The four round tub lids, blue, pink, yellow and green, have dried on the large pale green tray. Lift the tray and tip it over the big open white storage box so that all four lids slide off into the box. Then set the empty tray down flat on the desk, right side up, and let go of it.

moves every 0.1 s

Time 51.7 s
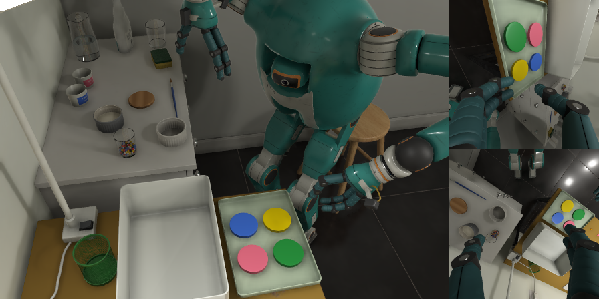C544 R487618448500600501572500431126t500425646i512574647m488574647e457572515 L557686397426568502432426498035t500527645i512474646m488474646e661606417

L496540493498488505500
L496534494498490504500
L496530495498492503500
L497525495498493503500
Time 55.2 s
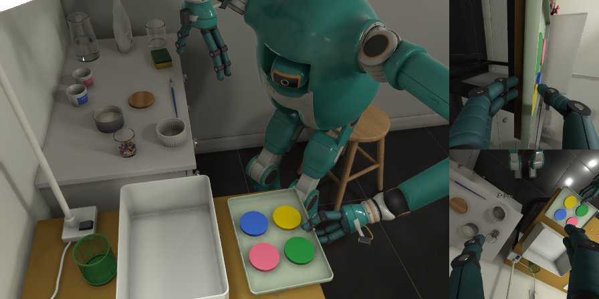C544 R487618448500600501572500431126t500425646i512574647m488574647e457572515 L554712393406531483470405494030t500530646i512484647m488484647e635625392

Li500506500m500506500
Li500506500m500506500
Li500506500m500506500
Li500506500m500506500
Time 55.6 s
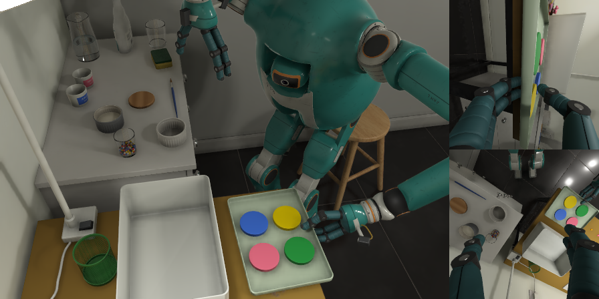C544 R487618448500600501572500431126t500425646i512574647m488574647e457572515 L554712393406530482470405494023t500530646i512490647m488490647e635625392

Lt500499499i500502499m500502499
Lt500491498i500506497m500506497
Lt500482495i500512494m500512494
Lt500474490i500519490m500518490
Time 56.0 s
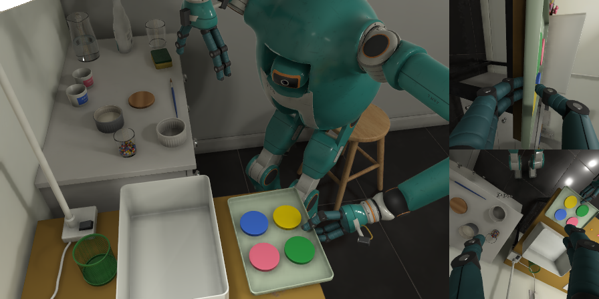C544 R487618448500600501572500431126t500425646i512574647m488574647e457572515 L554712393406530482470405494003t500519643i512498644m488498644e635625392

L500497500t500478491i500517491m500517491
L500493500t500481492i500517492m500516492
L500485500t500482493
L499476500m500517492
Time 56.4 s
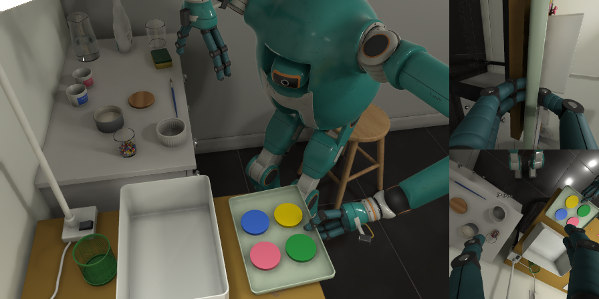C544 R487618448500600501572500431126t500425646i512574647m488574647e457572515 L554709393407531482470405494000t500516642i512500644m488500644e637622393

L499464500t500482492i500517491m500517491
L500457500i500517490
L501452500
L500452500
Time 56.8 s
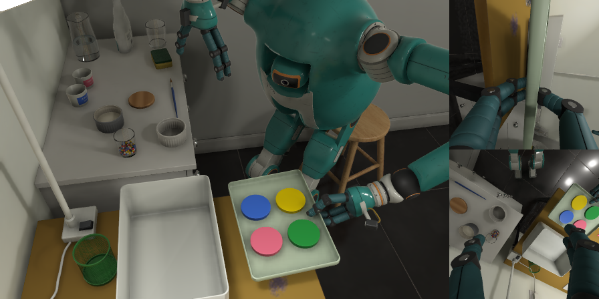C544 R487618448500600501572500431126t500425646i512574647m488574647e457572515 L554691393407531482470405494000t500516642i512500644m488500644e647609402

L500456500
L500462499500499501500e520482528
L500473499e515489521
L500483500
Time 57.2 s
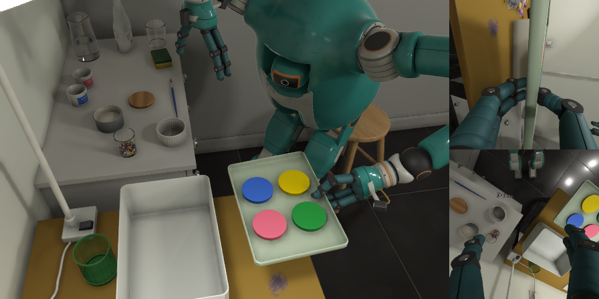C544 R487618448500600501572500431126t500425646i512574647m488574647e457572515 L554676393407531482470405494000t500516642i512500644m488500644e656601414

L500492500
hold
L500500500499500501500
hold
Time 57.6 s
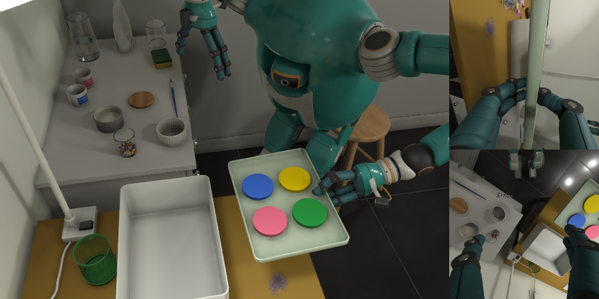C544 R487618448500600501572500431126t500425646i512574647m488574647e457572515 L554674393406530482470405494000t500516642i512500644m488500644e657600415

hold
L494499499502501502500
L486497498503501503500
L474494496505501504500
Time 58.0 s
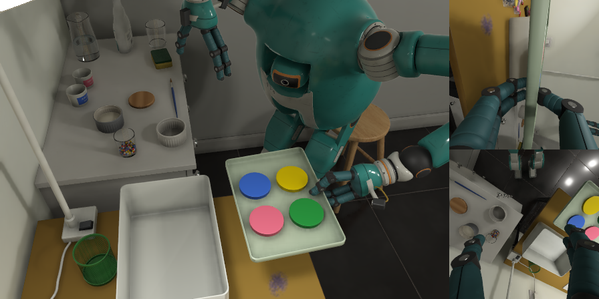C544 R487618448500600501572500431126t500425646i512574647m488574647e457572515 L551673392406529483472404492000t500516642i512500644m488500644e656601413

L464491495508501504500
L455487494511501505500
L448484493513501505500
L446483494515502505500
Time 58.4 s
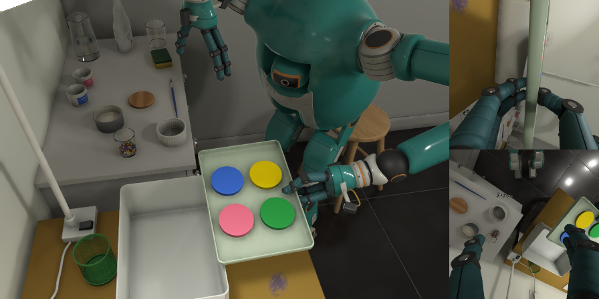C544 R487618448500600501572500431126t500425646i512574647m488574647e457572515 L533668390404525489477405478000t500516642i512500644m488500644e647606403

L446482494516502504500
L449481495517501504500
L452480495517501504500
L456481496518502504500e469502484
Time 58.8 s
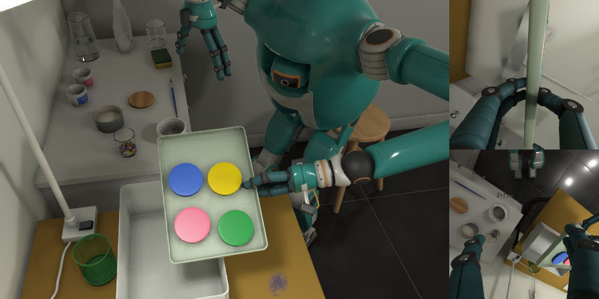C544 R487618448500600501572500431126t500425646i512574647m488574647e457572515 L510660389403522498481413456000t500516642i512500644m488500644e632610393

L460481496518502504500
L466481497518501504500
L473481498519501505500
L479483499520501505500
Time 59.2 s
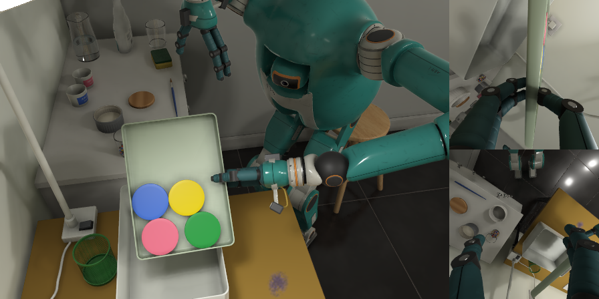C544 R487618448500600501572500431126t500425646i512574647m488574647e457573515 L495652388402516507483427434000t500516642i512500644m488501644e621611388

L483485498519501504500
L487485498519501504500
L491487500519501505500
L495488500519501505500
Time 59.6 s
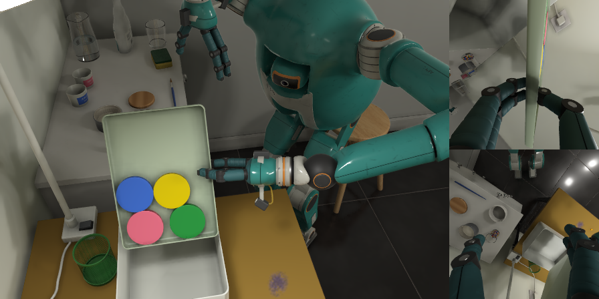C544 R487618448500600501572500431126t500425646i512574647m488574647e457573515 L489646388401508513485448416000t500516642i512500644m488501644e615610387

L497489500519501504500
L498490500519501504500
L499493501520500505500
L500494501520500505500
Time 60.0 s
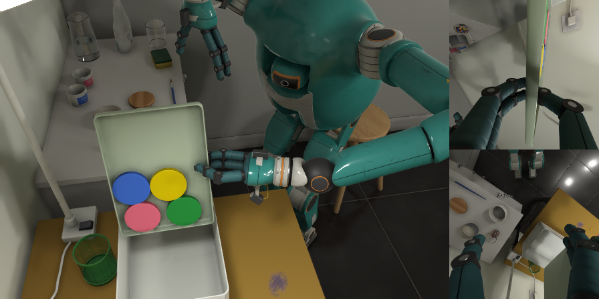C544 R487618448500600501572500431126t500425646i512574647m488574647e457573515 L488642388401499515486473405000t500516643i512500644m488501644e614611386

L500495501519500504500
L500496501519500504500
L500498501519500504500
L500499501519500504500e496502499
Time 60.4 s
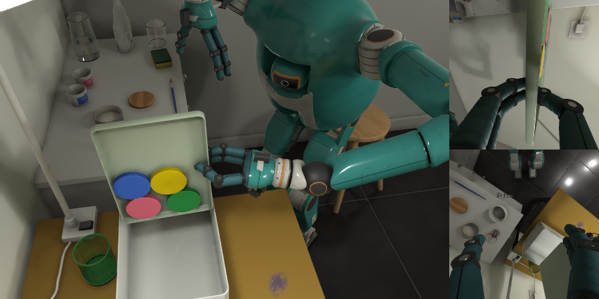C544 R487618448500600501572500431126t500425646i512574647m488574647e457573515 L488640389401490513486501401000t500516643i512500644m488501645e613613386

L499499501518500504500
L500500501517500504500
L500504501515500503500i500518490m500517490
L500500500510500502500
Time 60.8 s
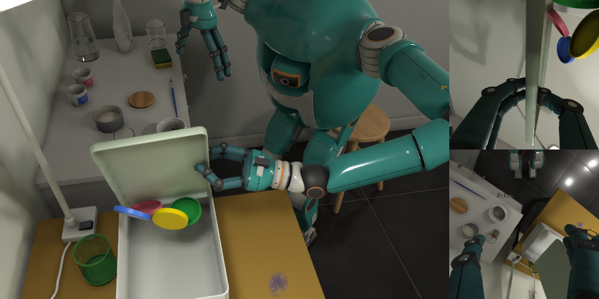C544 R487619448500600501572500431126t500425646i512574647m488574647e457572515 L488640389402483510486525404000t500516643i512500644m488501645e612615385

L500500500506500501500
L500499500503500501500
hold
L500499500
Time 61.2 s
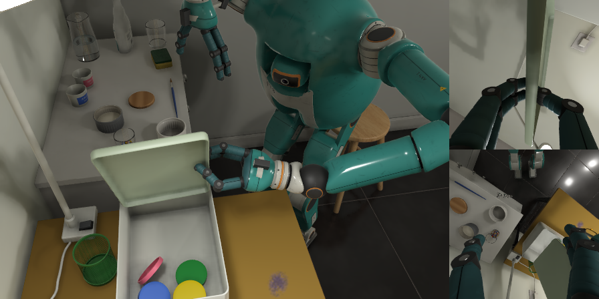C544 R487618448500600501572500431126t500425646i512574647m488574647e457572516 L488640389402482509486531406000t500516643i512501644m488501645e611615385

hold
hold
hold
L500500500
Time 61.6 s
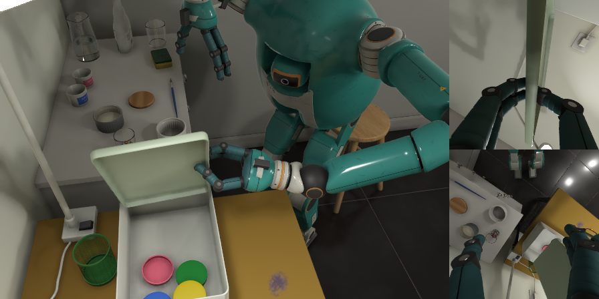C544 R487618448500600501572500431126t500425646i512574647m488574647e457572516 L488640389402482509485531406000t500516643i512501644m488501645e611615385

Lt500482492m500518489
hold
hold
L501499500498500500500
